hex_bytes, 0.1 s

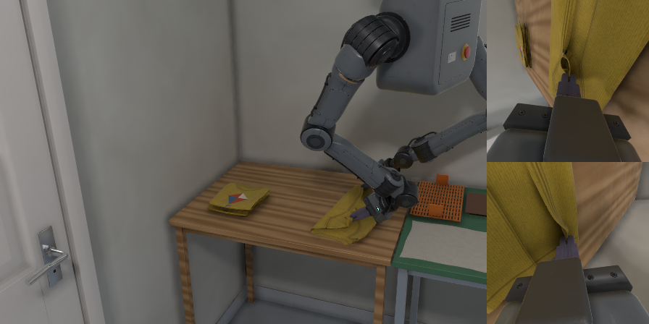R 446 817 1808, -58 71 40, -58 -71 40, 3. L 348 810 1540, -67 58 46, 48 81 -33, 3. Base. Camera 841, -2 36 93, 100 5 0

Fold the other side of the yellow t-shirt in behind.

7F7824801800800800C557FF7F17FE800800800D2D800800800
